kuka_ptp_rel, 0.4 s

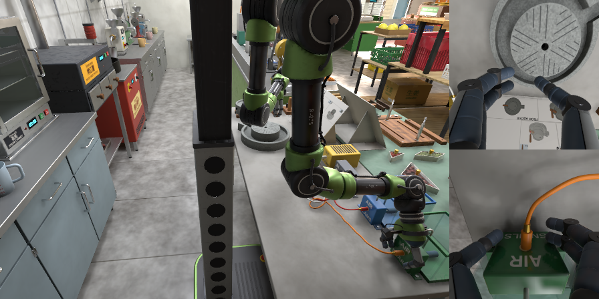R joints -2 -1 82 -41 -83 -87, 449 -280 36, -2 0 -100, -7 100 0, 59, tips 0 -39 137, 12 38 138, -12 38 139. L joints 54 -9 117 -23 -75 -145, 264 545 192, 0 0 -100, 0 100 0, 29, tips 0 24 145, 12 -22 147, -12 -22 147. Torso joints 741. Base. Camera -148 -756 764, 8 85 -52, 99 -10 -1

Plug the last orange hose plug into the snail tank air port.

R: PTP_REL {A1 0.01, A2 -0.89, A3 3.61, A4 0.19, A5 -2.07, A6 -1.79}
R: GRIP(60.2)
R: SET_thumb({thumb_x 0.0, thumb_y 1.4, thumb_z -0.3})
R: SET_index({index_x 0.0, index_y -1.0, index_z -0.3})
L: GRIP(29.3)
